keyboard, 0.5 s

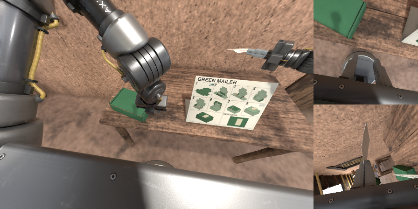R 441 268 493, -71 17 68, 7 98 -17, 0. L -15 408 256, 4 97 24, 99 0 -14, 36. Base. Head 8 55. Camera 651, 0 82 57, 100 0 0

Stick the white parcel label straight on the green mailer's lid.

R> d1 s1 x1 B -74 -6 9.3
